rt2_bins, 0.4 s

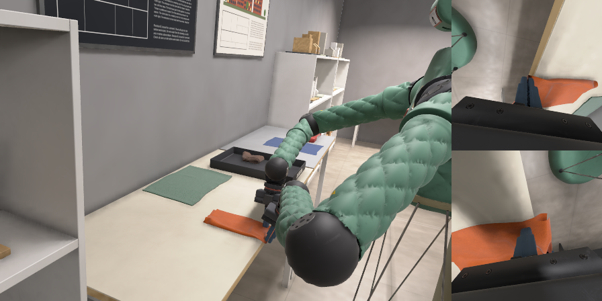R 543 99 16, 0 26 -97, -100 2 1, 0. L 499 196 20, 34 -17 -93, 94 5 33, 2. Base. Camera 246 1229 618, 38 -88 -28, -91 -42 8

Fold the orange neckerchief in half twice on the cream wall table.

0 132 121 127 128 128 128 255 128 128 128 128 128 128 255 128 128 128
